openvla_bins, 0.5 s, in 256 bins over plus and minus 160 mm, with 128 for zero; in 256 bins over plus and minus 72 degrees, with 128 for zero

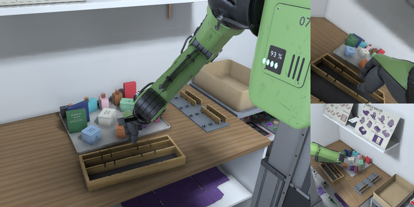R -77 114 931, -4 83 55, -40 -52 75, 12, tips 13 34 124, 21 61 126, 4 61 125, -10 40 66. Base. Camera 662, 2 -88 -48

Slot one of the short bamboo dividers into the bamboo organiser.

128 128 128 128 128 128 32 128 128 128 128 128 128 128 128 128 128 128 128 108 128 126
